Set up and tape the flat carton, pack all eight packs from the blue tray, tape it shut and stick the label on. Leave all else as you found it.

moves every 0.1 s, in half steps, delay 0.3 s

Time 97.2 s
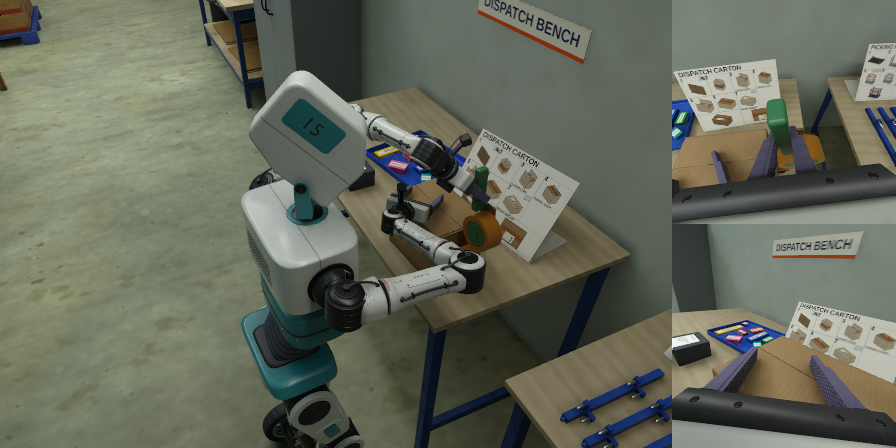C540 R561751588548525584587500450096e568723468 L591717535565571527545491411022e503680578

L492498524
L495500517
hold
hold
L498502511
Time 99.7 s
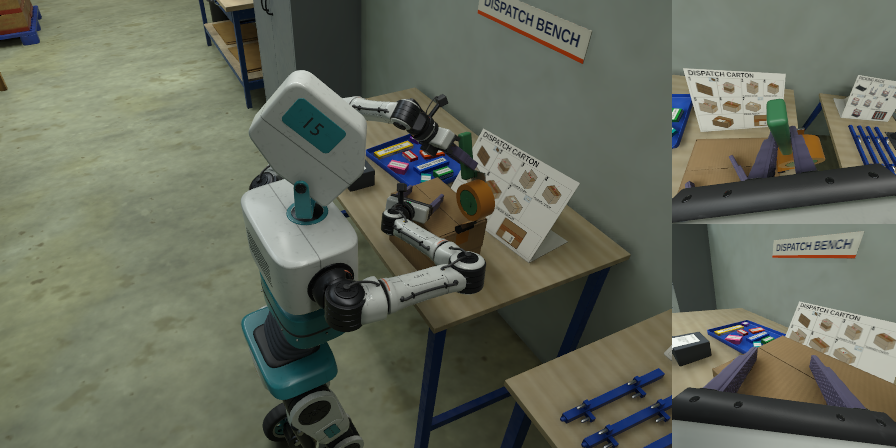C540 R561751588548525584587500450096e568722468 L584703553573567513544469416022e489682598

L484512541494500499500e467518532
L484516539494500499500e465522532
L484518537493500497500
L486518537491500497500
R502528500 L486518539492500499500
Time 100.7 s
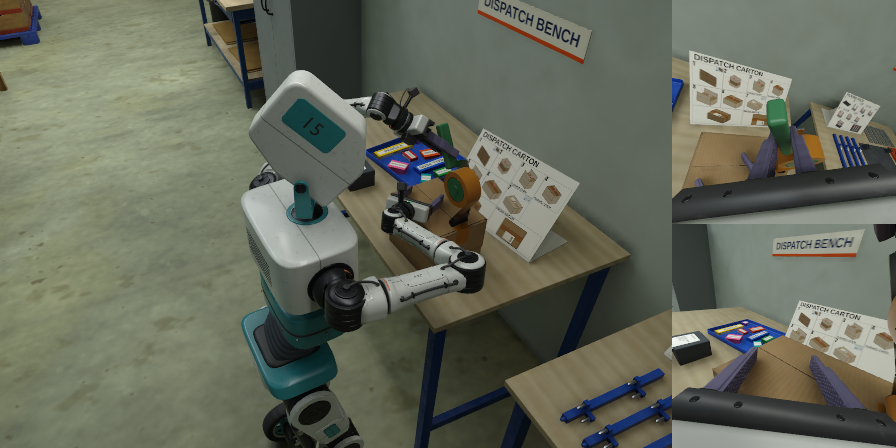C540 R561751587548527584587500450096e568722468 L575705571580559499539446425022e468696616

R435494460481486509481e504458485 L500508502
R421498452479484509500e503458483 L491512520500500500500
R427500451478486512500e502462486 L481516535496500499500
R469502444480496511500e505464471 L477516546496500499500
R516502433483506509500e509470454 L477516546496500501500
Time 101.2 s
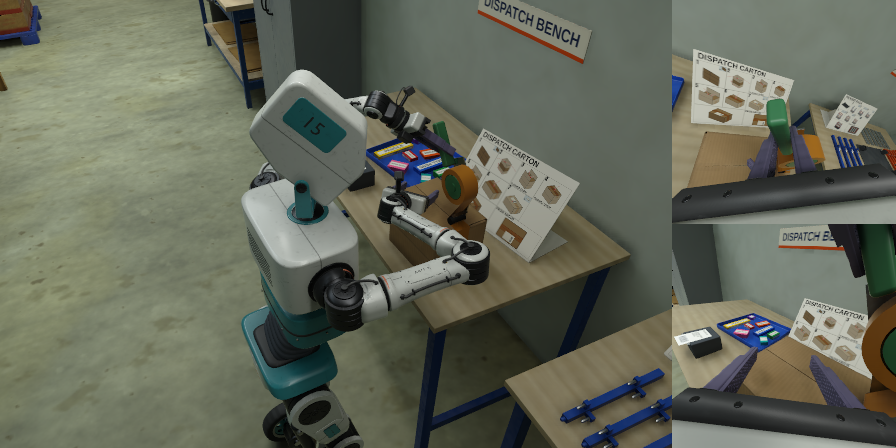C540 R554745583542537583589499455096e568712466 L574706574581559498538444426022e465697618

R539502427485512508500e512482446 L479516544496500501500
R541504429485514508500e510482446 L479514544498500500500
R542504431485514506500e507480444 L477514546498500500500
R543502437487512506500e505484444 L477516546496500501500
R548504456489510506500 L477516544496498499500
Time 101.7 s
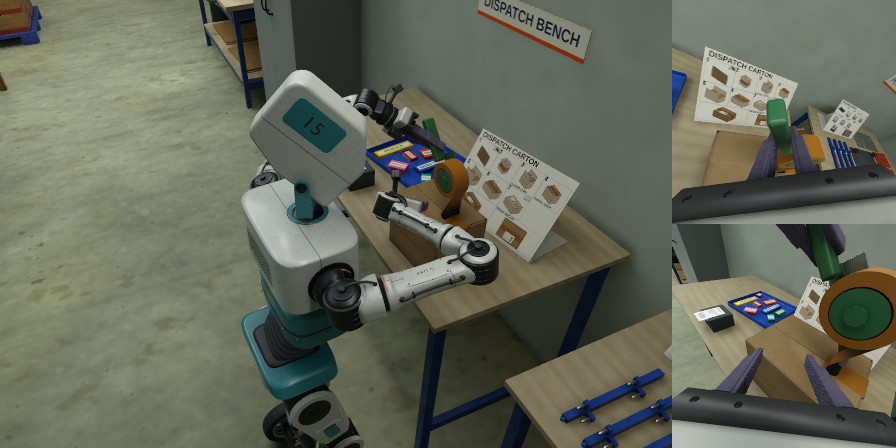C540 R549745566537554576590501456077e570704456 L568708585583555493536437431022e452704622

R554506483492508503500 L477514544498498498500
R561506513496504503500 L477514546498500500500
R566506532 L479514548496500501500
R569506538 L479514546498500500500
R563508537e499504516 L477514546498500498500
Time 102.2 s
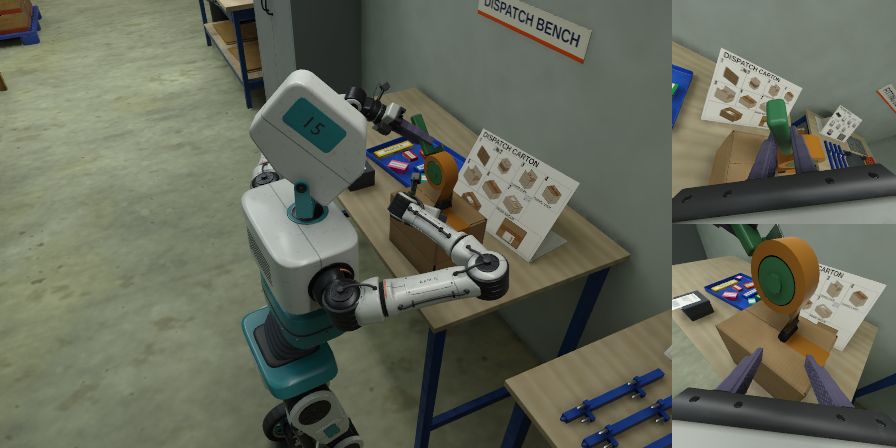C540 R561745552541563566585500447077e572701443 L561710597586551490533431436022e439709624

R538518522e500506510 L477514546498500500500
R511526508 L477514546498500500500
R500536502 L479512544500500500500
R498538500 L477512546500498500500
R498528500 L477514546498498500500
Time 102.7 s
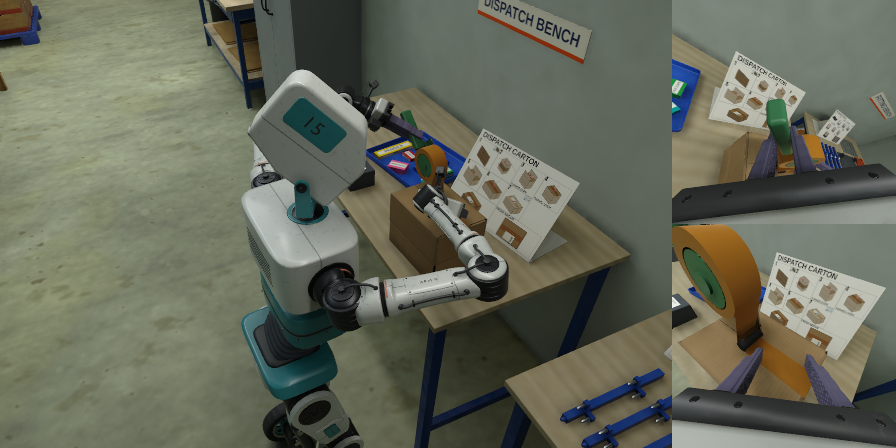C540 R577748560541564565584500446077e572704445 L555712609587547485530425441022e429713623

L479514546498500500500
L481514548498500500500
R501528496 L481514548498498500500
L479514546498498500500
L479512548498500500500
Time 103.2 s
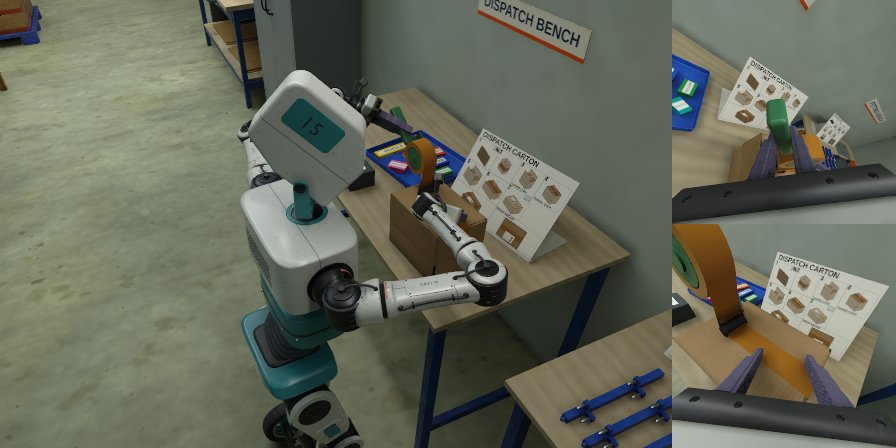C540 R577752561542562567585500447077e573707445 L548714621588543483528421445022e421715621

L481512548498500500500
R502528498493502505500 L483512543498498500500
L488508528
hold
hold
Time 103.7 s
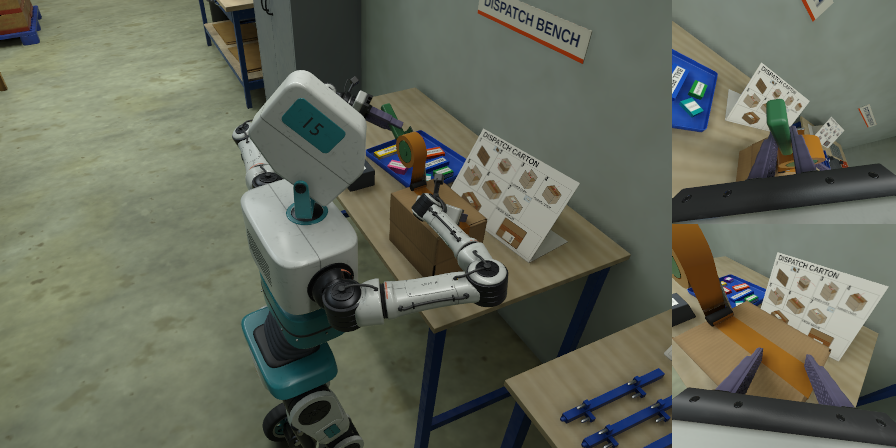C540 R577752561542562567585500447077e573707445 L542717633590540480525417450022e417715620

L504504501504500501500
hold
hold
L495506519
L489508532
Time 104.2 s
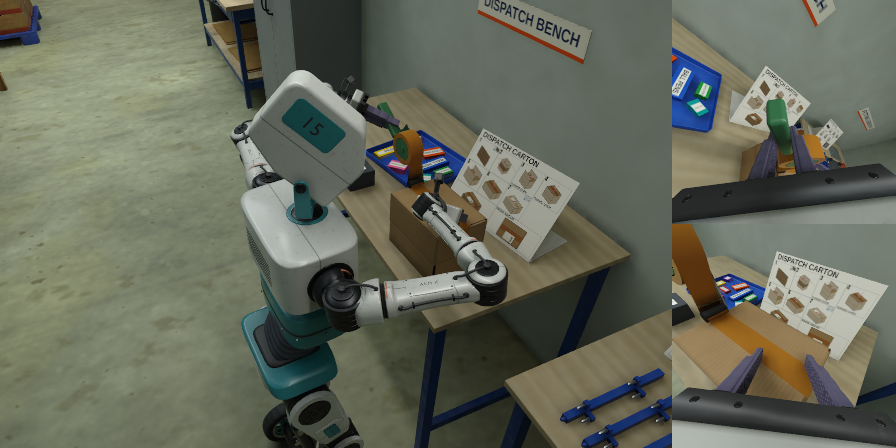C540 R577752561542562566584500446077e573707445 L540717636590539480525416451022e416715620

L489514530
L496510515
L502510502498500498500
L507510493496500499500
R499528496 L512508484
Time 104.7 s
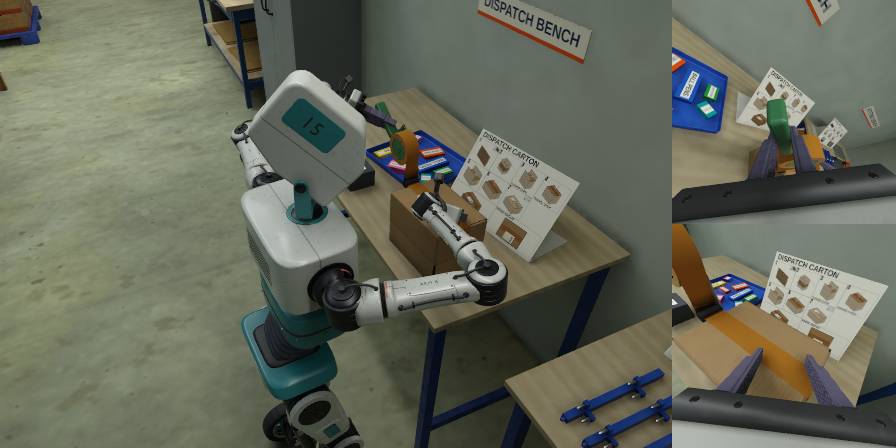C540 R577752561542562566584500446077e573707445 L538720641589541481527418449022e416716620

L513502480
L510498484
hold
hold
L507506493
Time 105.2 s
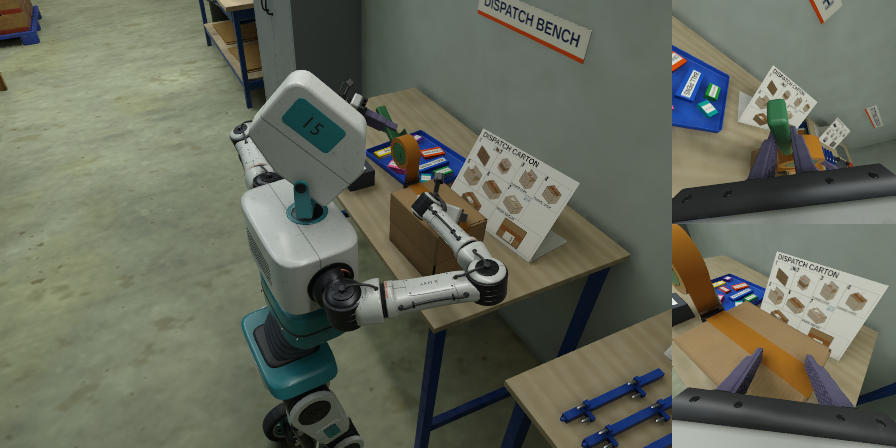C540 R577752561542562566584500446077e573707445 L539723640589542482527419448022e415716619

L507518493
L505524493
L505524493
L505522495
L505522495
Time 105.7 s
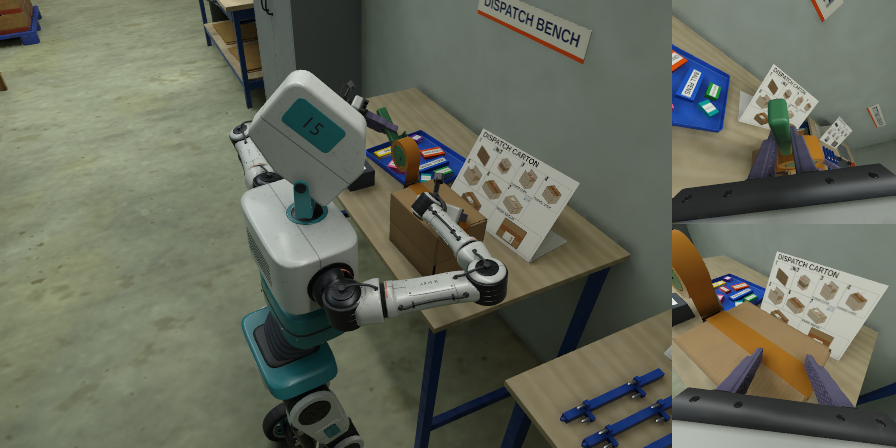C540 R577752561542562566584500446077e573707445 L539725639589542483528419448022e414716619

L505524495
L505522493
L505512493
L509500491496502499500
L516478473509502505500
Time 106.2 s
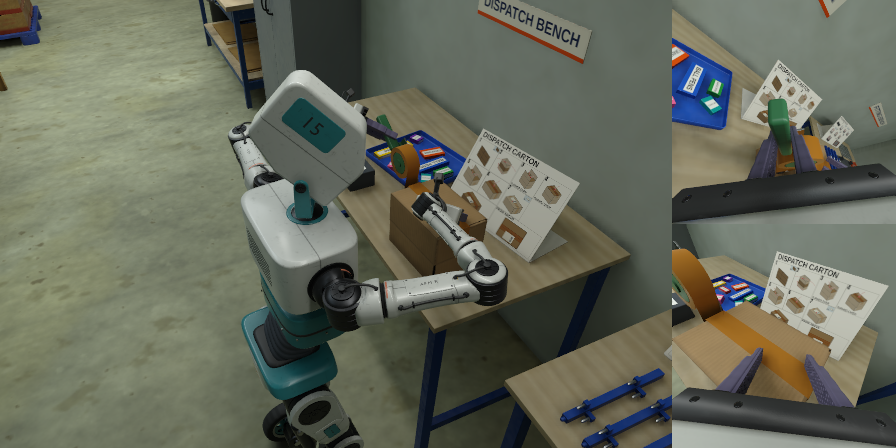C540 R577752561542562566584500446077e573707445 L539732639589541482527419448022e413716618

L525456455522502513500
L528450449527502516500
Re499506504 L529458451527502514500e541488514
L527466453524502510500
L524470460520502509500
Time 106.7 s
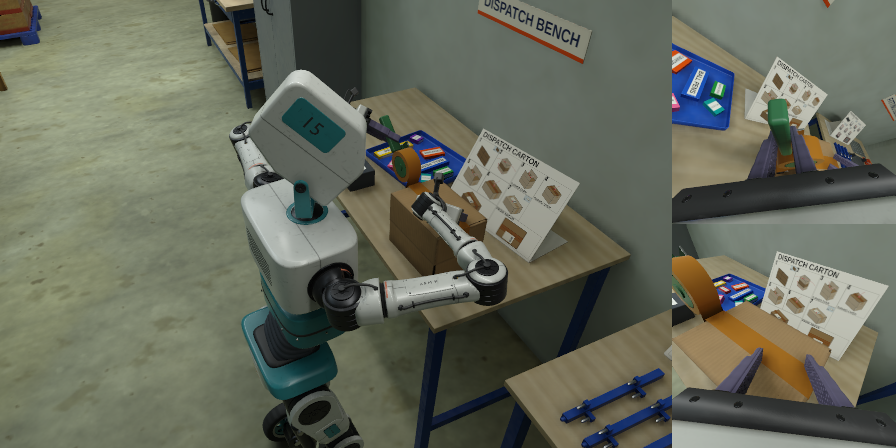C540 R577752561542562566584500446077e573707445 L541730635586549488532428439022e415716619

L510482488
L493488519493502497500
L481492544491500493500
L478490550491500493500
L479490546491500495500
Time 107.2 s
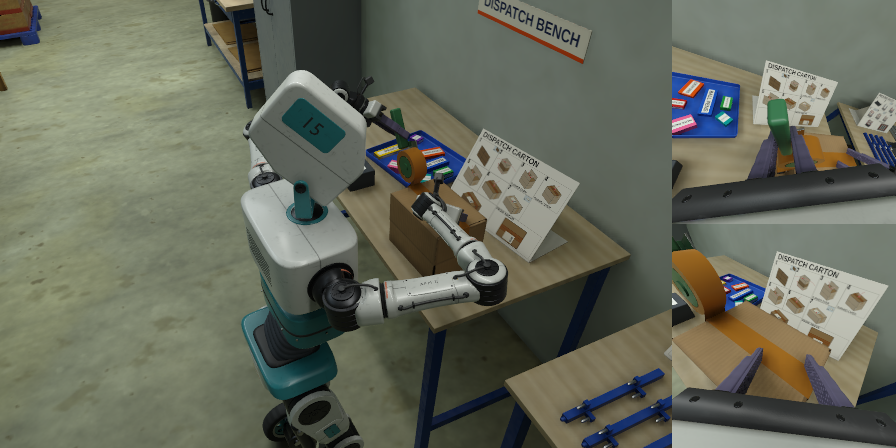C540 R577752561542562566584500446077e573707445 L546721626579561501540449424022e426713622

L482490541493498495500
L490494526
hold
hold
hold
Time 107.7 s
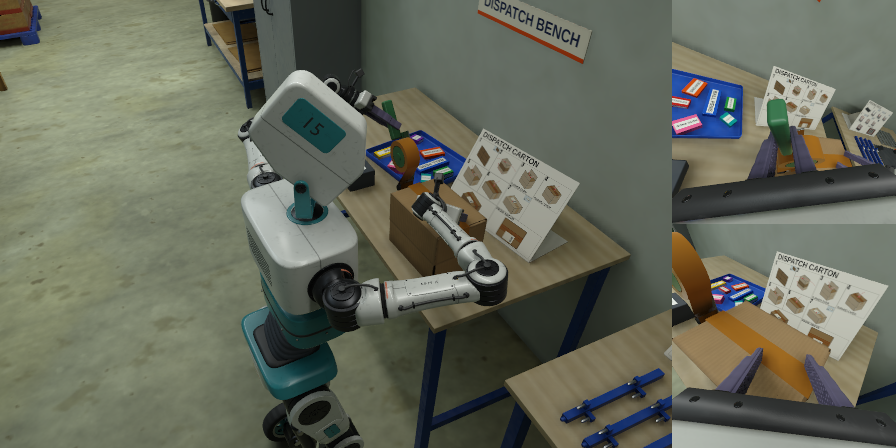C540 R577752561542562566584500446077e573707445 L540718637582557496537442428022e421714621

hold
hold
hold
L502500500496502499500
hold
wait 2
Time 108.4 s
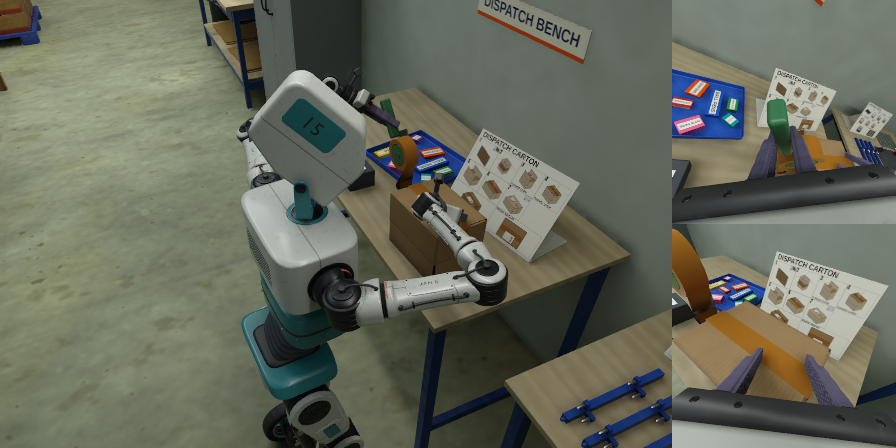C540 R577752561542562566584500446077e573707445 L540718638582557496538442428022e421714621

R499500496 L488466526487496494500
R497470494 L472436551476492490500
R485438482 L458448557466480487500
R473430458496502503500e492450473 L450480553460466488500
R486446423491506507500e492454449 L443500550456456489500
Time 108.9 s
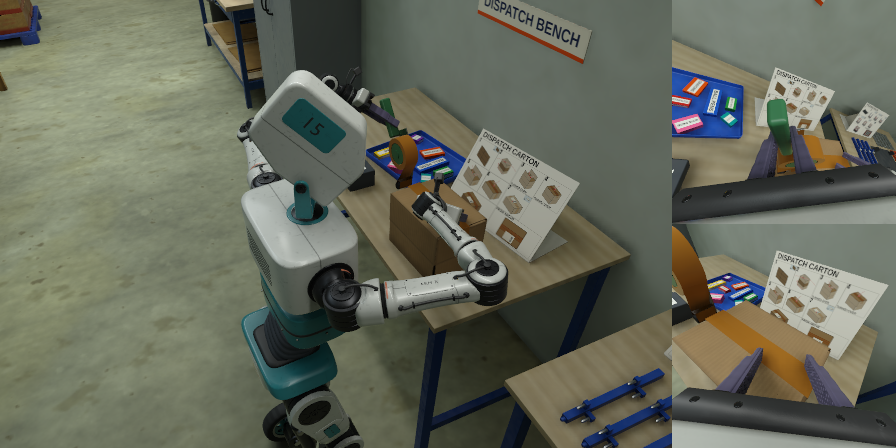C540 R577752560542564565584500446077e572706445 L539716640583556494537438431022e421714621

R504464398487510510500e492470426 L441514548452452489500
R512474387486512512500e489480417 L441520550448450490500
R514476384486512512500e483482416 L439522550448452490500
R514476384484512513500 L439524550450454490500
R514476382484512513500 L440530546452454489500
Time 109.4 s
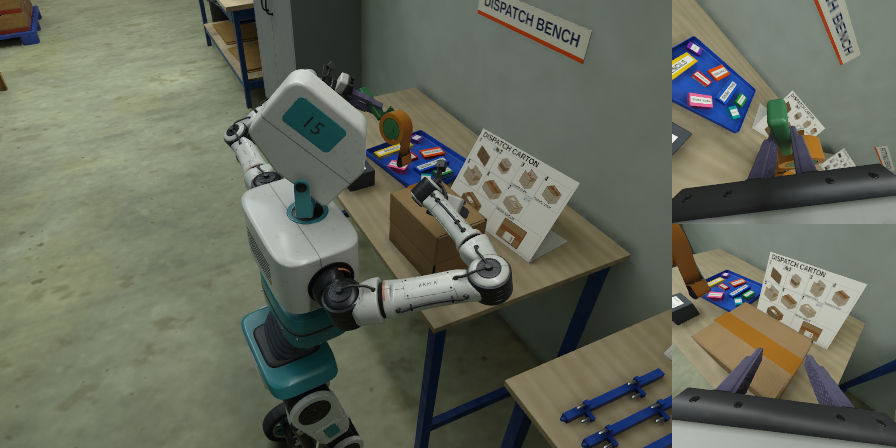C540 R575737545541569559582501443077e571696434 L525711656589545504544414473022e408714617

R514476382484512513500 L444536543454456491500
R514474382484512513500 L446542543454458491500e468502477
R514474382484512513500 L441556548452454489500
R514474382486512512500 L437570548449450488500
R514476382484514513500 L436586547449452488500
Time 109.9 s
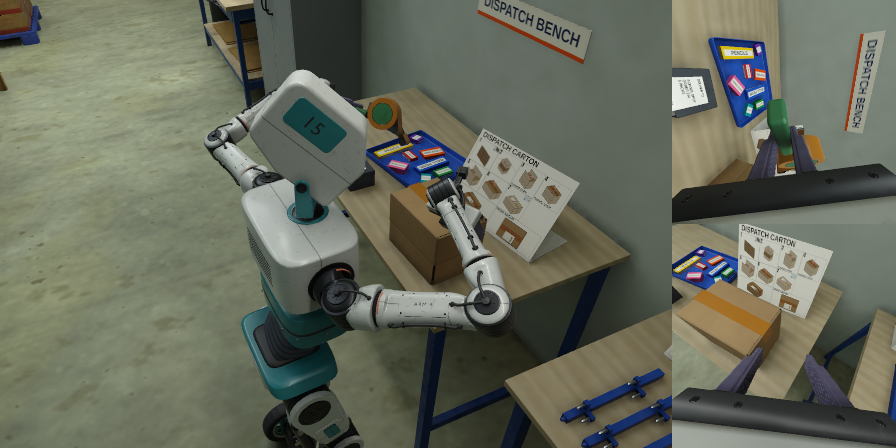C540 R578730514538581545575502434077e565694411 L509719669587544524535413534022e395714608

R513476391485512510500 L438594544452456489500
R507486432491508507500 L442602542454458489500
R502496475494504503500 L443606539458458488500
Re498492500 L443608539458458490500
L443608539458458490500
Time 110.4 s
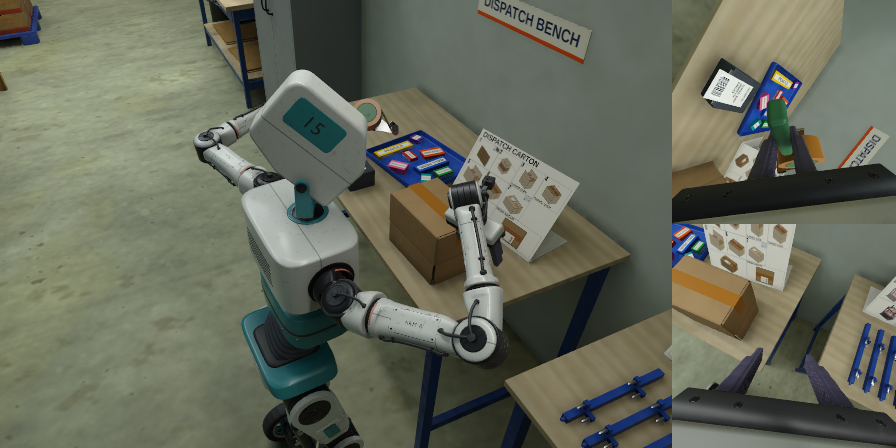C540 R582723483532590531568501426077e557696395 L492741683576552540501438579022e388712602

R500500498500500500500 L445606537458458490500
L445606535458458490500
L448604532462462492500
L454600530468466493500
L473584519481478495500
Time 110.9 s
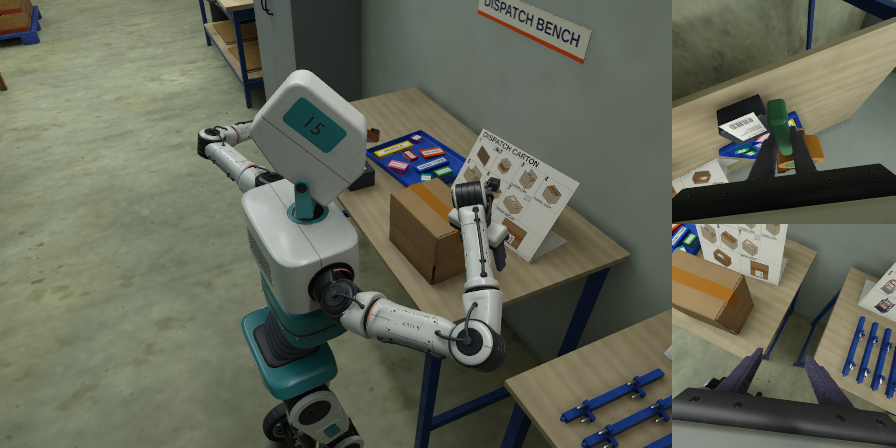C540 R582722480532591528566500425077e556696394 L476772694563564544461477589022e391711605

L491566506495492497500
R502500498 L498544500
L500530500504500499532
L500514500
hold
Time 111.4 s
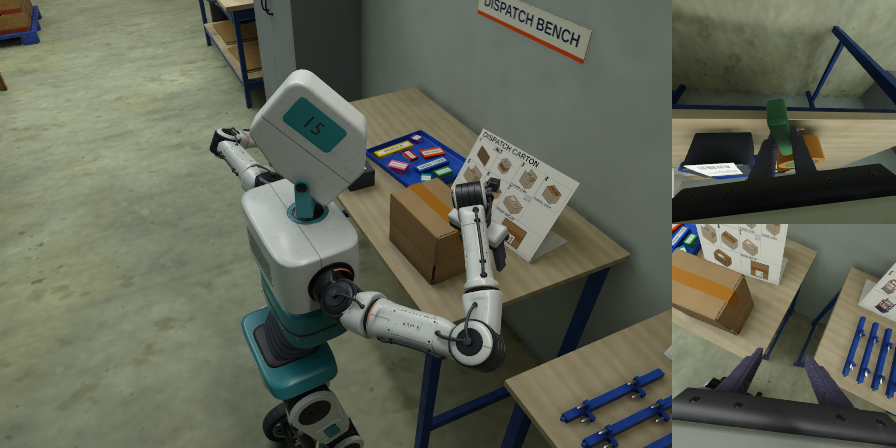C540 R582722480532591528566500425077e556696394 L466798700555573542438501579022e399715611

hold
hold
hold
hold
hold
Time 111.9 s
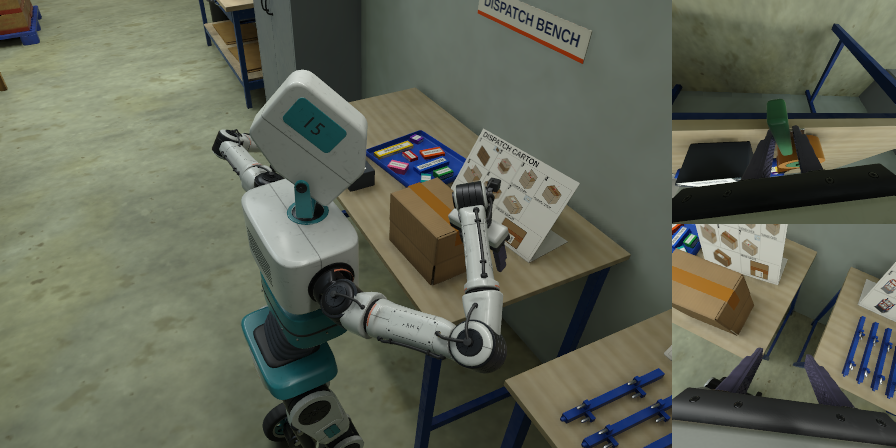C540 R582722479531591528566500425077e556696394 L466802700555571543438500579043e400717612

hold
hold
L500500498
L497500496
L498500498
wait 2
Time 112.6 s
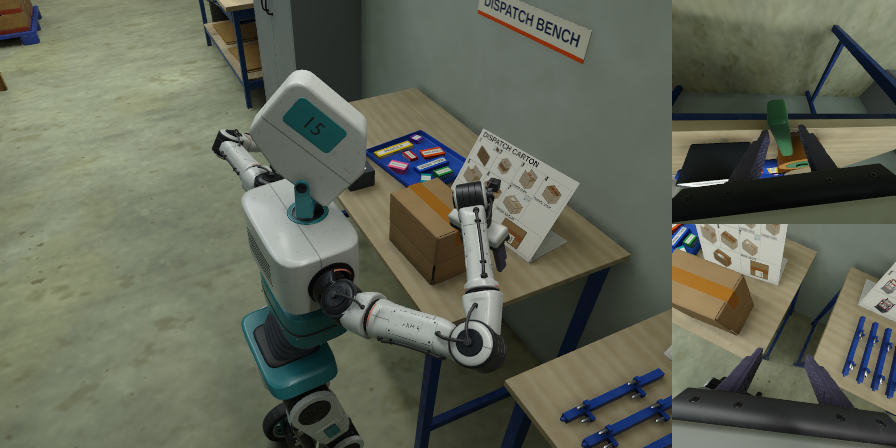C540 R582722479532591528566500425077e556696394 L466802700555572543438500579054e400717612

L481474485
L460446468e443478458
L459436460504504501500
L477440455509514503500
L508446446518530509500
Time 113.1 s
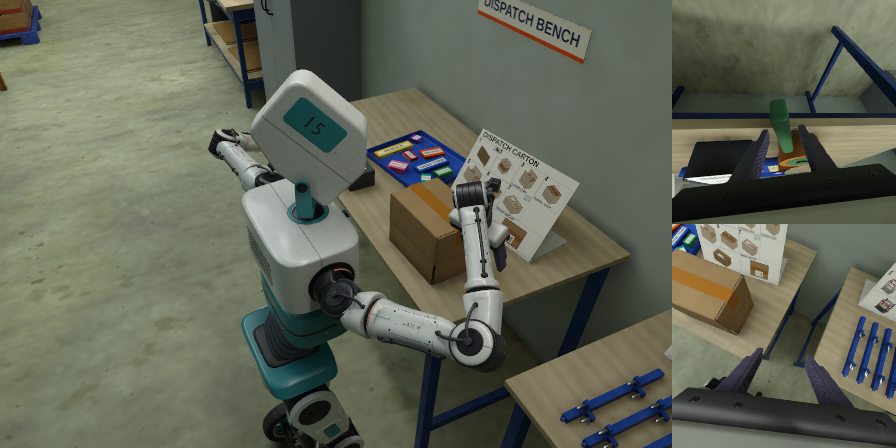C540 R582722480531591528566500425077e556696394 L463798698555572543438500579054e398715610

L534450436528546514500
L548452430533556515500
L552452429535558517500
L554452429535556517500
L553454427535556517500
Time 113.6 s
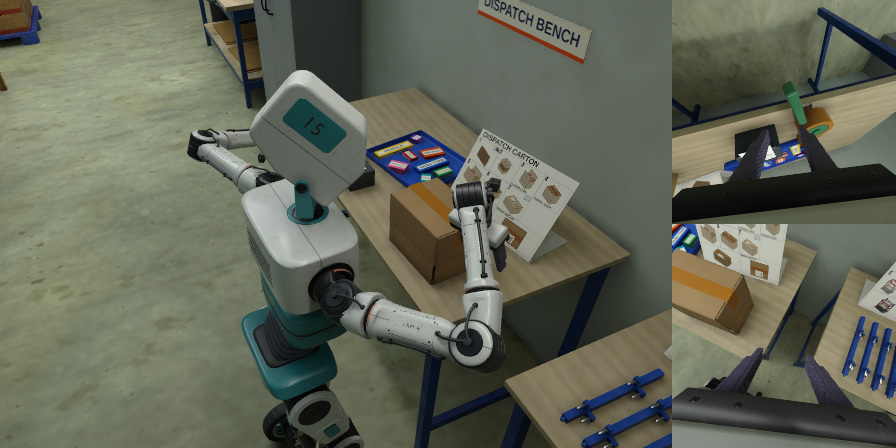C540 R582722479532591528566500425077e556696394 L463782683560569540462480590054e385709598

L554454429535558515500
L552454429535558515500
L549454427535558517500e493510493
L549454427535556517500
L551454427535556517500
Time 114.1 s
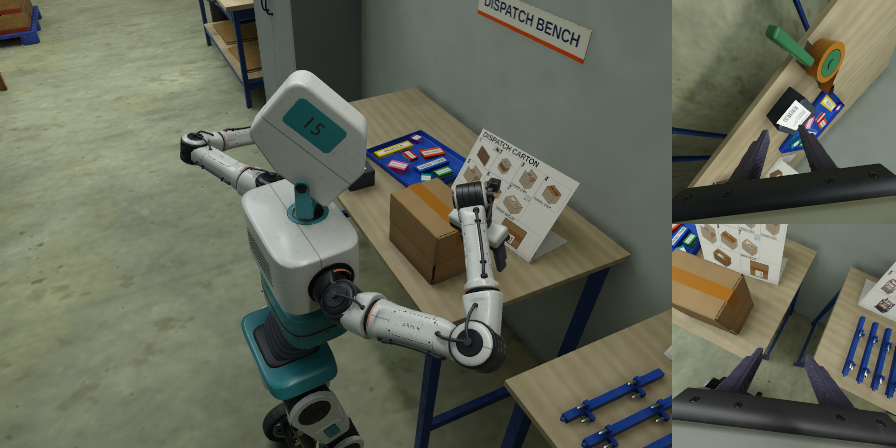C540 R582722479532591528566500425077e556696394 L478769663568568528518447583054e380708592

L551456427535558517500
L549458427533558517500
L548456430533556515500
L548456430535556515500
L548456430535556517500
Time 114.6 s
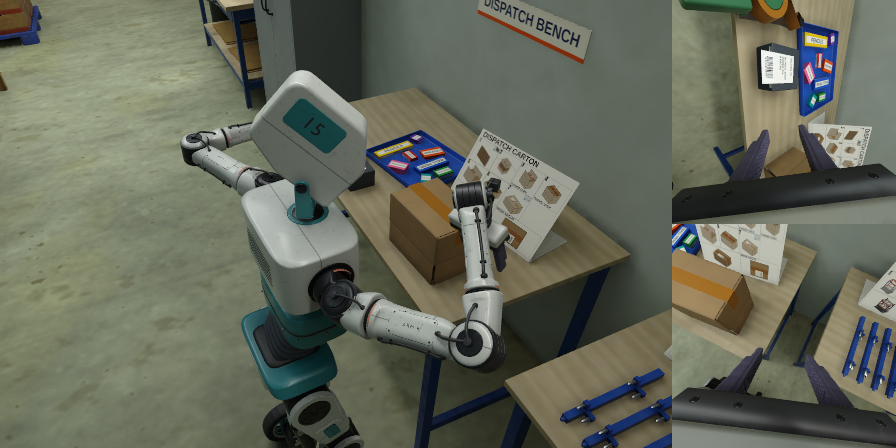C540 R582722479532591528566500425077e556696394 L491756642568572515563432538054e380708593

L547458428535556517500
L548458430535558517500
L546456430535556517500
L546456432535556517500
L546456432535556515500
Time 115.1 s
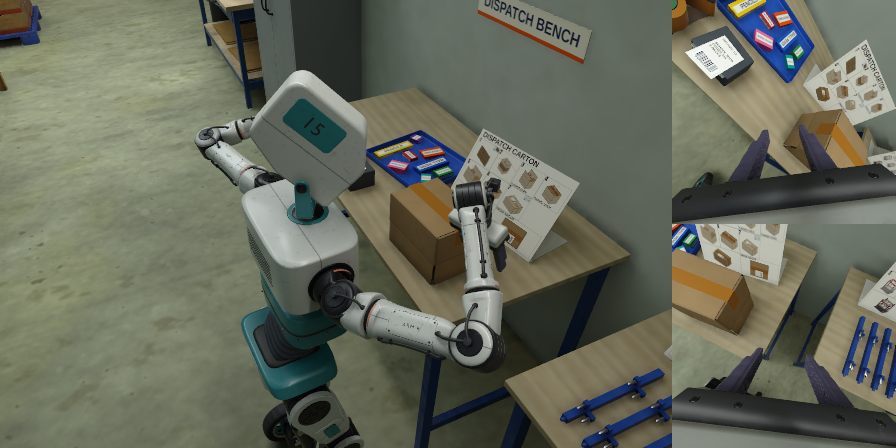C540 R582722479532591528566500425077e556696394 L504744623561579506578442476054e390710604

L546456432535556515500e634512554
Re498496498 L546458432535556517500e646496542
L546458432535556517500e649480523
L546456434537556516500e643462506
L543458439533552515500e614444492
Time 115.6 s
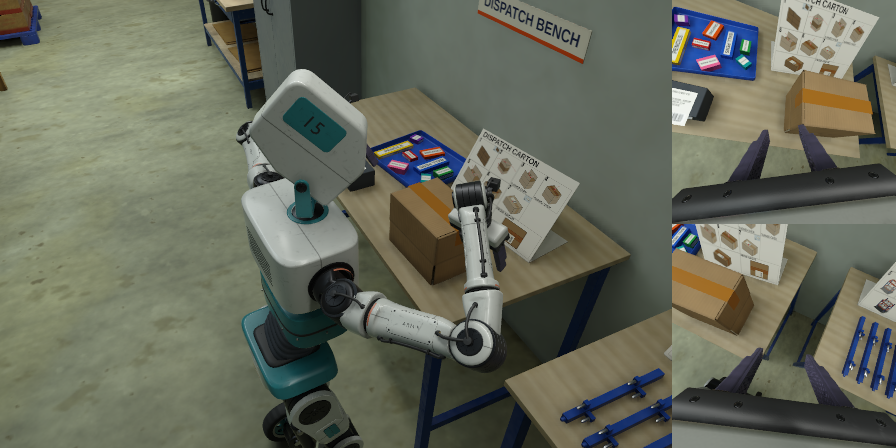C540 R582722479532591528566500425077e556695394 L517732604550586504556471422054e420715621

L526474461520532509500e561458490
L508492487507510503500e517482495
hold
hold
hold
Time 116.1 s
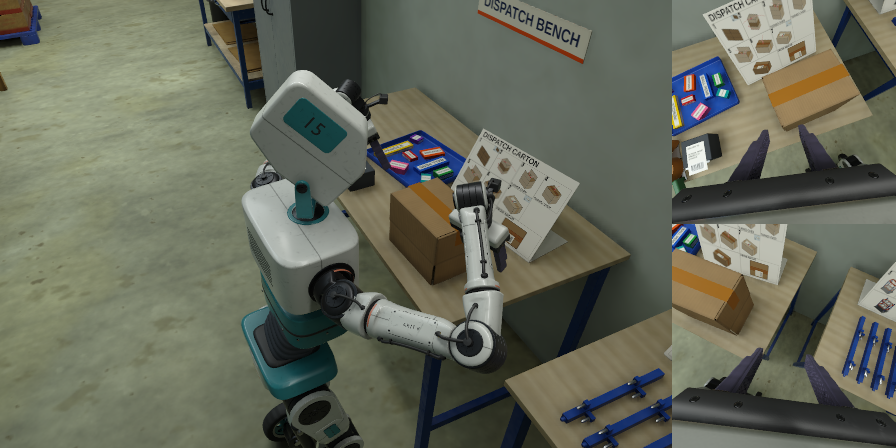C540 R582723479532591528566500425077e555695394 L527722589541591509520501402054e452705623

B494500495
B483500486
B471501477
B461501468
R495498497 L498498498 B452501461
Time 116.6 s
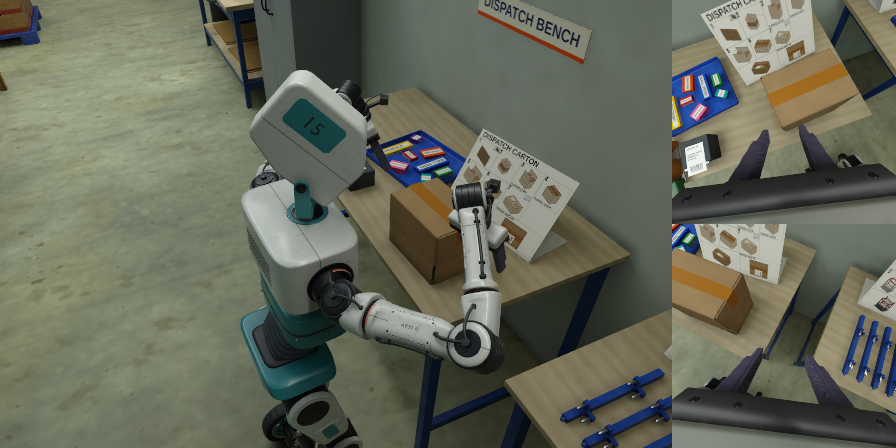C540 R581723478532591527566500424077e554695393 L527723588541591508519500402054e452705622

B445502455
B439503450
B437503448
R498498500 L498500500500502500500 B436503448
B438503449
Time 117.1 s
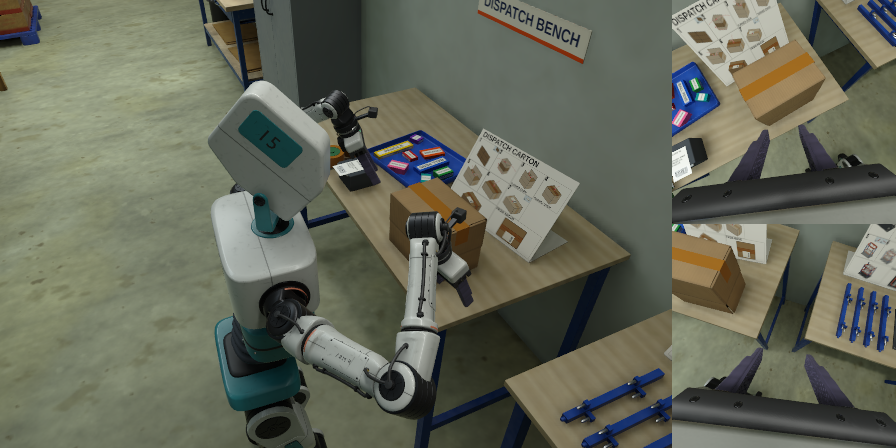C540 R554723450535591523554500416077e520695372 L517722567542591502505500400054e448705613

B442503452
B448503457
B456502463
B465501471
R504502501 B476500480
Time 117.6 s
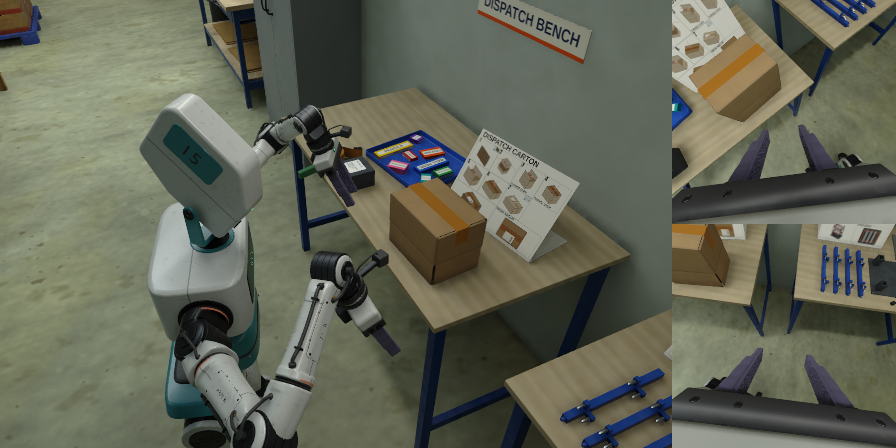C540 R513722419539591516537500407077e464696349 L499722542542591494485500401054e441705600

B488500489
R505502503 L503502504500498500500 B497500499
B501500510
B501500521
B500500531
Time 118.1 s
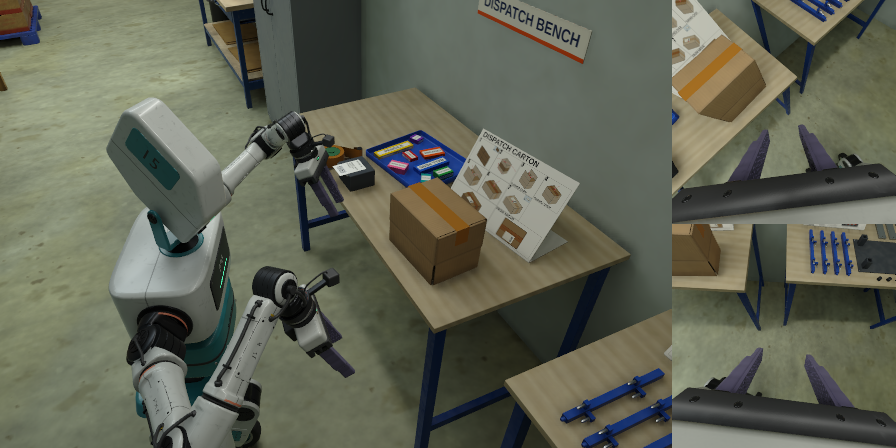C540 R494722409541590512529500404077e434696343 L490722532541591490477500403054e437705594

B500500541
R500500502 B500500549
L500500502 B500500557
R500500502 B500500564
B501500570
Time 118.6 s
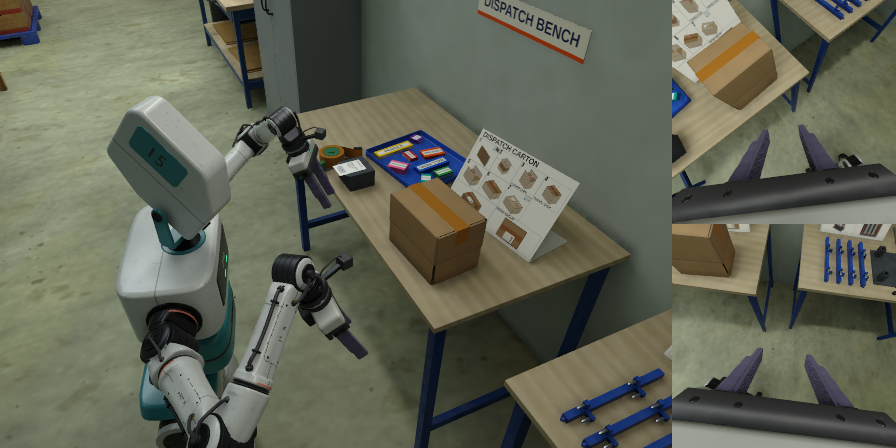C540 R501722422539591517540500408077e447695348 L483722544542591495489500401054e425705599

R500500502 L498500500 B501500574
B501500576
B501500577
B501500577
B500500575
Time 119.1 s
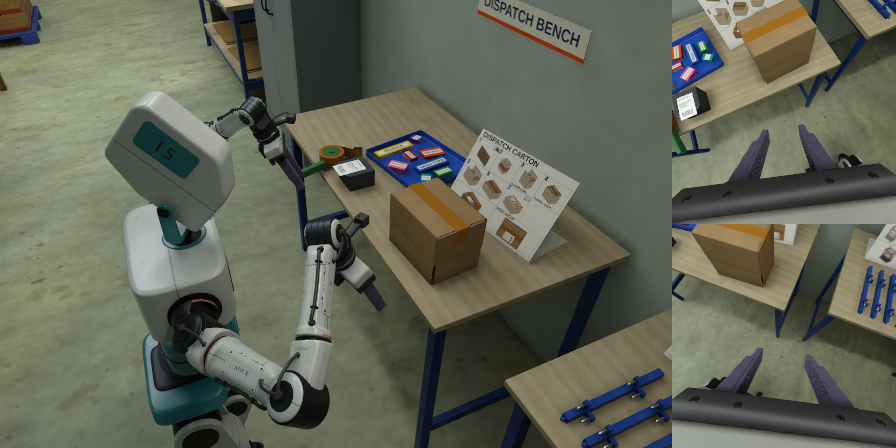C540 R510722455533591526562500422077e476695368 L460722567542591506515500401054e391705604

B500500572
B501500567
B501500561
R502500500 B501500554
B501500545
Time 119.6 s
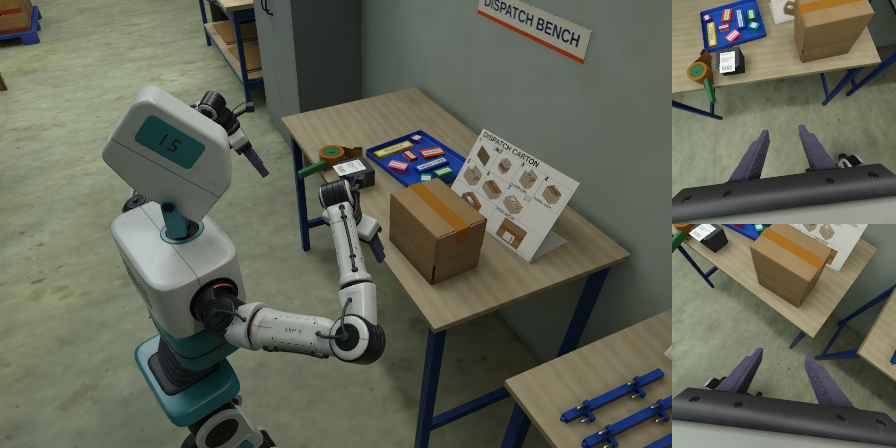C540 R508722491524591534582500443077e501695398 L429722585538591518543500410054e352705600

B500500536
R502500498 L502500500 B500500526
L502500500 B500500516
R502500498 L504500499 B501500506
B507500496
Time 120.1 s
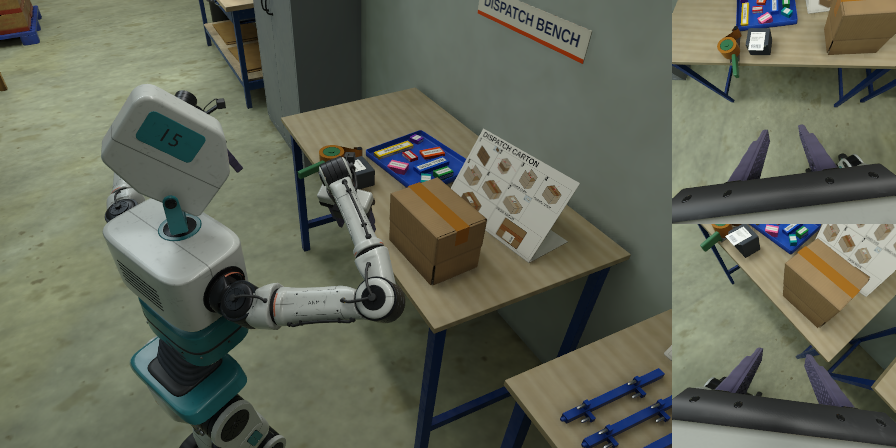C540 R503722513518591538591500458077e513695422 L408722591534591525558500419054e327705591

B517500487
B528500479
B538499472
R502502502 B547499466
B554498461
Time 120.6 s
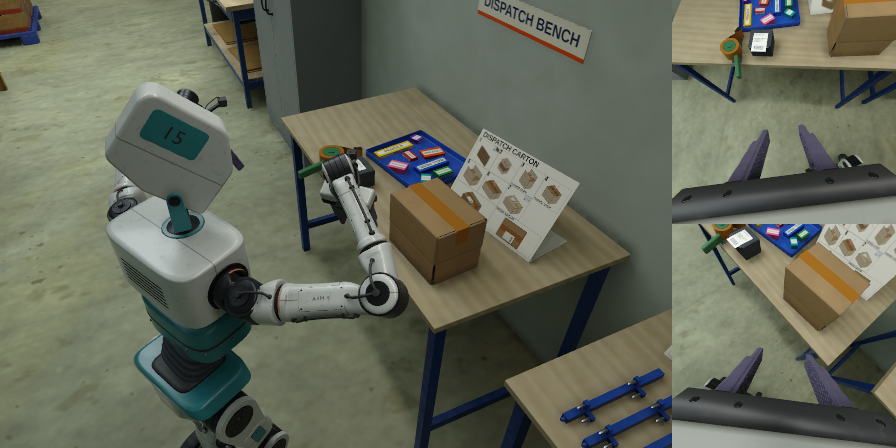C540 R506722515518591538591500458077e516695426 L412722594535590525558500418054e328705593

R502502500 B559498457
L504500501500502500500 B563497454
B564497452
B564497452
L500500498 B562497454
